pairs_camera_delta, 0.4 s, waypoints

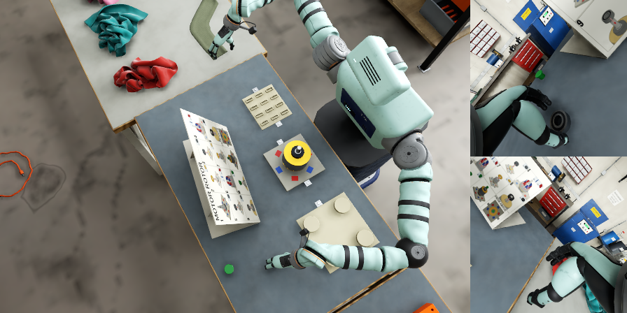R -47 -407 1297, 4 34 94, -87 48 -14, 63, tips 13 1 105, 18 77 106, 3 77 106. L 155 373 1188, 3 34 94, 97 -25 6, 56, tips 13 -5 105, 18 -73 105, 3 -73 105. Base. Camera 1279, -4 -34 -94

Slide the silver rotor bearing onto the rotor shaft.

R: position x=-1 y=+0 z=-1 grip=-1 thumb thumb_x=+0 thumb_y=+0 thumb_z=+0 index index_x=+0 index_y=+0 index_z=+0 middle middle_x=+0 middle_y=-1 middle_z=+0 | L: position x=+0 y=+4 z=+11 rotation rx=+0.1 ry=+0.0 rz=+0.0 grip=+1 thumb thumb_x=+1 thumb_y=+0 thumb_z=+0 index index_x=+0 index_y=+0 index_z=+0 middle middle_x=+0 middle_y=+0 middle_z=+0 | base forward=+0 left=+0 turn_left=+0.0
